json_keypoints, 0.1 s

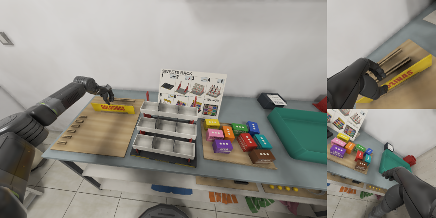R 167 -478 291, 0 0 -100, 95 -30 0, 96, tips 15 -12 123, 21 106 124, 4 106 125, -13 107 122, -28 104 102. L 657 415 112, 0 0 -100, -100 2 0, 17, tips 15 -31 124, 23 -63 125, 7 -63 125, -10 -40 66, -22 -39 60. Base. Camera 87 7 611, 73 7 -68, 9 -100 0
{"right": {"points": [166.7, -477.5, 411.3, 111.5, -460.5, 291.2, 222.3, -494.9, 291.4], "thumb": [15.0, -12.1, 123.1], "index": [21.1, 105.7, 124.2], "middle": [4.0, 106.4, 125.3], "ring": [-12.5, 106.8, 121.6], "little": [-28.2, 104.4, 102.2]}, "left": {"points": [657.7, 414.7, 231.9, 638.7, 415.0, 112.0, 676.0, 414.2, 111.8], "thumb": [15.2, -30.6, 124.4], "index": [23.4, -62.8, 125.3], "middle": [6.5, -62.9, 125.2], "ring": [-10.0, -40.1, 66.1], "little": [-21.6, -39.2, 60.0]}, "base": [0.0, 0.0, 0.000]}

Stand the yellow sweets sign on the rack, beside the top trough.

{"right": {"points": [166.5, -477.6, 411.3, 111.3, -460.5, 291.2, 222.1, -494.9, 291.5], "thumb": [14.9, -12.0, 123.1], "index": [21.1, 105.6, 124.3], "middle": [3.9, 106.3, 125.3], "ring": [-12.6, 106.7, 121.6], "little": [-28.2, 104.3, 102.2]}, "left": {"points": [659.0, 414.2, 229.2, 640.5, 415.0, 109.1, 677.8, 414.3, 109.2], "thumb": [15.4, -30.6, 124.4], "middle": [6.0, -62.4, 125.1], "ring": [-9.8, -40.2, 66.6], "little": [-21.4, -39.3, 60.1]}, "base": [0.0, -0.1, 0.000]}
